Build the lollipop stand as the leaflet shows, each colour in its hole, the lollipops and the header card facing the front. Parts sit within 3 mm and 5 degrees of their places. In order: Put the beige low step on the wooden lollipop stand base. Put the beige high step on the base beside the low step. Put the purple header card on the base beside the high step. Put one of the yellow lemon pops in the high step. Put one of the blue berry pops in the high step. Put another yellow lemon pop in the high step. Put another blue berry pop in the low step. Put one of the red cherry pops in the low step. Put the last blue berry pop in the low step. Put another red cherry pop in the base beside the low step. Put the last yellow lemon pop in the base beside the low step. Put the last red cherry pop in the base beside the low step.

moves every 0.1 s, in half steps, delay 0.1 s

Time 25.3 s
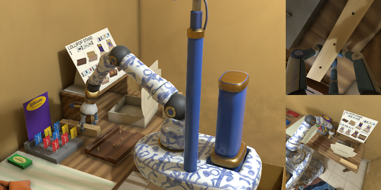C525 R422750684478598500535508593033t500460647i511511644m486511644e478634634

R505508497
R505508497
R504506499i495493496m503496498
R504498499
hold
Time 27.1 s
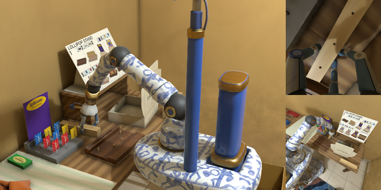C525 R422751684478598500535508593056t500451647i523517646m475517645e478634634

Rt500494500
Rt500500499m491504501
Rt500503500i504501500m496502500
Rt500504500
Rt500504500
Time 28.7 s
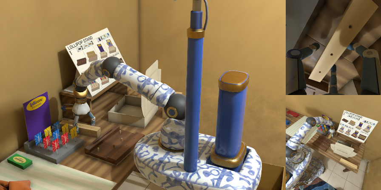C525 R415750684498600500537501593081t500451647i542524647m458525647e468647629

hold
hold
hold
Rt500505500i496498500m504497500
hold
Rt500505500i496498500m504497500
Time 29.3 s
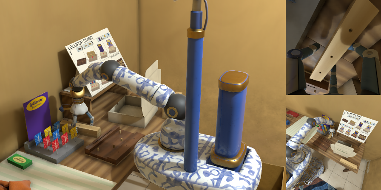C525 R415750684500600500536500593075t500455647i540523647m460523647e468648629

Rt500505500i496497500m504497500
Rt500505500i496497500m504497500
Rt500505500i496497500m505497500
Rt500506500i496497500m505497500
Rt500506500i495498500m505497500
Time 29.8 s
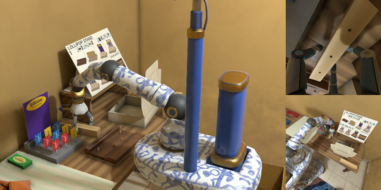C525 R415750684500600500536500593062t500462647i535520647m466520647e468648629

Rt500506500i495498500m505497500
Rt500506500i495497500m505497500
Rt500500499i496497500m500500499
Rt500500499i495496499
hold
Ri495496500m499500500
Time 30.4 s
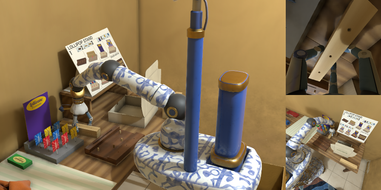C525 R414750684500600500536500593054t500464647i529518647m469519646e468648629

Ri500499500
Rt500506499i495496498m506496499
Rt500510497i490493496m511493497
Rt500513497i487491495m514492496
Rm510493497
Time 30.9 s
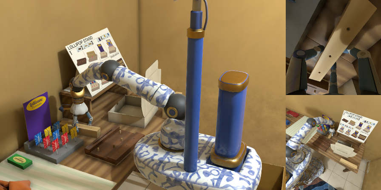C525 R415750684500600500536500593047t500465646i524516646m474517645e468648629

Rt500514496i492491497m506492498
Ri495490497m503492498
Rt500513496i496489497m502491498
hold
R505492497
R507480497i497488497m502491498
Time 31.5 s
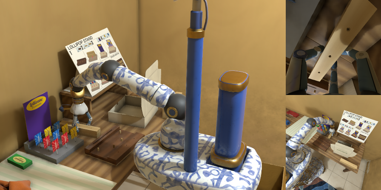C525 R415750684500600500536500593043t500465647i521516645m477516645e468648629

R515460495502492500500
R531440490502480500500
R546422485500468500500i498489497m500491498
R561416482500458500500
R569420481500454500500i499488498m499491499
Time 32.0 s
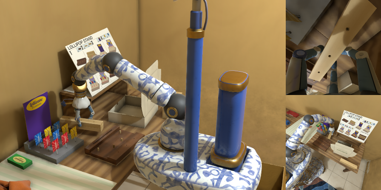C525 R421736682500600500519500598043t500464647i521515645m477515645e475630625

R570428478498452500500
R569440473498450498500
R572450470500450498500
R575464462500450498500
R576476456498450498500
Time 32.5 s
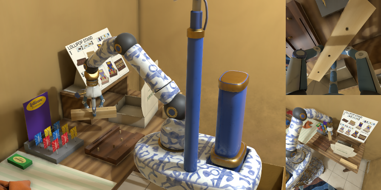C525 R439720675499600501475499597043t500464647i521514645m477514645e490611619

R574494450498450498500
R570512445498450500500
R566528438498450500500
R559540430500452498500
R551548431500456498500
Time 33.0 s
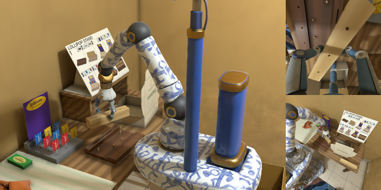C525 R456722661499600501434499575043t500463647i521514645m477514645e502602614

R544550434498460500500
R536546444498470500500
R525538458498480500500
R516530473500488498500
R509522486500494500500
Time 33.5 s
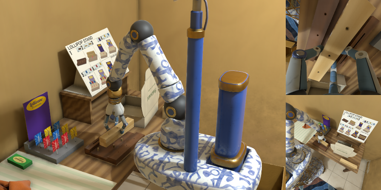C525 R465734646500600500415499553043t500463647i521514645m477514645e501602614

R506516493
R505510497
R502506498
R502502500
hold
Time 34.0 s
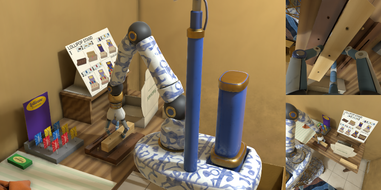C525 R466738645500600500414499552043t500463647i521514645m477514645e500603615

hold
hold
R502500498
R500504500498498498500
R498508502
R495510503
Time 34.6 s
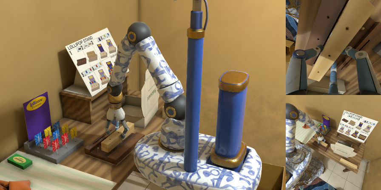C525 R465739645501600500414501551043t500463647i521514645m477514645e499604616

R498510502
R500510500
R502512498
R502512498
R504512499
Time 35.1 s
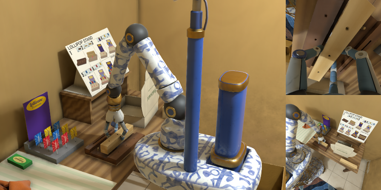C525 R464742646501600500414501551043t500463647i521514645m476514645e497606618

R502512498
R502512498
R502510498
R504506499
hold
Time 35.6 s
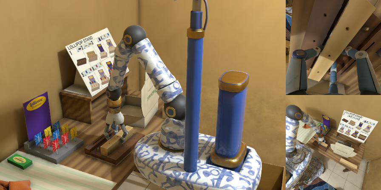C525 R464744646501600500414501551043t500463647i521514645m476514645e495608619

hold
R502500498
hold
R502502498t500508498i499496499m500496500
Rt500499500i499500500m501500500
Ri501500500m499500500
Rt500499500i502500500m498501500
Rt500499500i503501500m497501500
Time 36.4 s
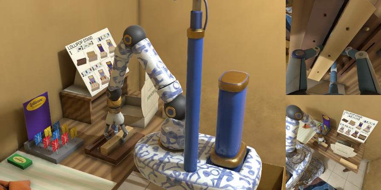C525 R464744645501600500414501551046t500461647i521515645m476515645e495608619

Rt500498500i504501500m496501500
Rt500492500i515506501m490505501
Rt500487500i519509501m485508501
Ri517508501m485508501
Rt500495499
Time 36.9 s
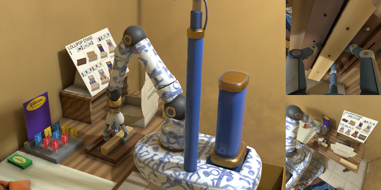C525 R464744645501600500414501551076t500450647i538523647m462522646e495608619

Rt500500499
Rt500502500i502501500
hold
hold
R502488498
R504474499t500501500i499499500m501499500
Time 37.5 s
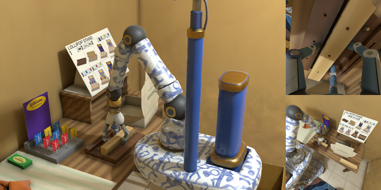C525 R464744645501600500414501551083t500450647i543525647m457525646e495607619

R506460499m500500501
R514454501m500500501
R540460502m499500500
R570468506m500500499
R592478517500498500500
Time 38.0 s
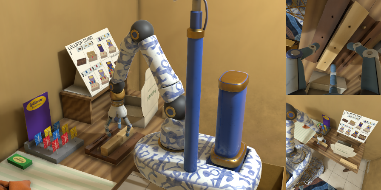C525 R472733646500600500414500551081t500451647i542524647m457524647e506600614

R605484527
R610492539
R606496548500498498500
R600498561500496498500
R591500572
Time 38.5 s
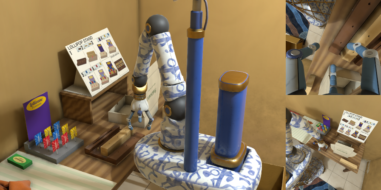C525 R499730657500600500413500549081t500451647i542524647m457524646e520597618

R583504582500498500500
R576504589500496500500
R566502595
R560502598500498498500
R553504603502498498500
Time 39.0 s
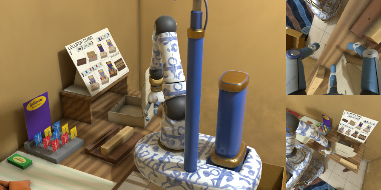C525 R518730681500600499411501546081t500451647i542524647m457524646e528602631

R546502603502496500500
R542500606502496500500
R537500608
R535500607502498500500
R535500609502496500500
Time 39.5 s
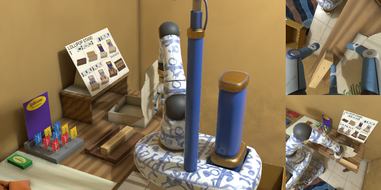C525 R529730709500600499410501544081t500451647i542524647m457524646e533613647

R533500609
R531498606502498500500
R531496598502498500500
R531498586
R527500567504498501500
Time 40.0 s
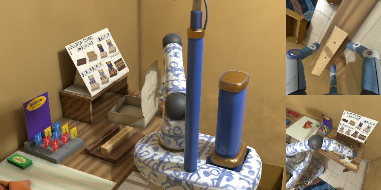C525 R538729737500600499409501542081t500451647i542524647m457524646e538632662

R523502550
R516504530
R509508514
R505508503
R502508498
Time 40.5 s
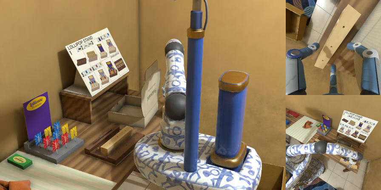C525 R541730745500600500409500542081t500451647i542524647m457524646e540640666

hold
R503504496
R503502496
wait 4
R503502495
hold
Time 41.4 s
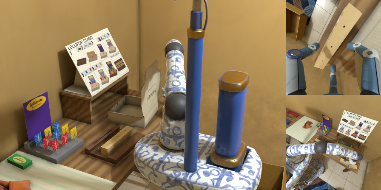C525 R541731745500600500409500542081t500451647i542524647m457524646e540640666

hold
hold
R501512494
R502524492
R502540492
R504548493
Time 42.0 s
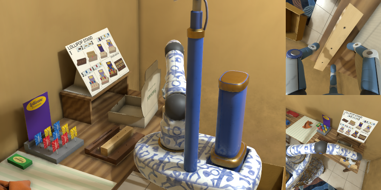C525 R541734744500600500409500542081t500451647i542524647m457524646e540642666

R503544495
R503530496
R501514496
hold
R503502496
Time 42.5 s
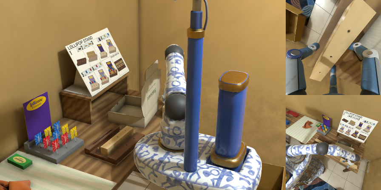C525 R541742744500600500409500542081t500451647i542524647m457524646e540645668

Rt500503500i497499500m503499501
Rt500505500i496498500m505498501
Rt500505500i496498500
Rt500505500i496497500m504497500
Rt500505500i496497500m504497500
Rt500505500i495497500m505497500
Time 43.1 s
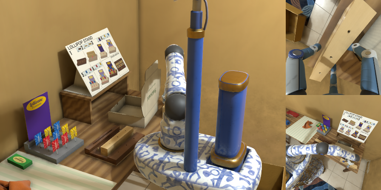C525 R541742744500600500409500542070t500457647i538522647m462522647e540645668

Rt500505500i495497500m505497500
Rt500505500i495497500m505497500
Rt500506500i495497500m505497500
Rt500506500i495497500m505497500
Rt500501500i498499500m505497500
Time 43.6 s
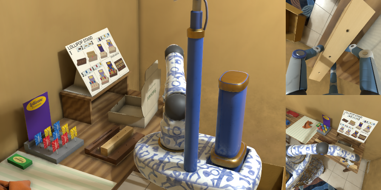C525 R541742744500600500409500542056t500464647i531518647m469518647e540645668

Ri500500499m505496499
Rm505496499
Rm505496499
Rm502498499
Rt500507498i494496499m505496498
Rt500512497i489493497m510492496
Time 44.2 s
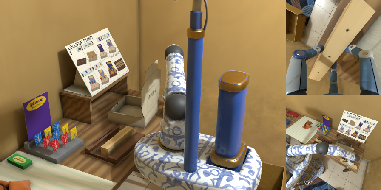C525 R541742744500600500409500542052t500464647i530518646m474517647e540645668

Rt500515495i485491495m514490494
Ri489492496
Rt500516495i493491497m509489495
Rt500514496i496491498m506488497
Ri497490498m505488497
hold
R503498496i497490498m504487497
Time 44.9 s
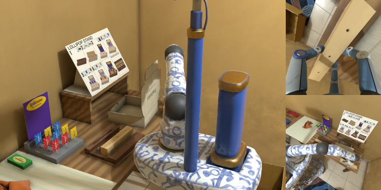C525 R541742744500600500409500542041t500465647i522516645m481516645e540645668

R503490496
R500478490
R496464471i498490497m503487496
R490456447
R483458421t500516495i499490498m502487496
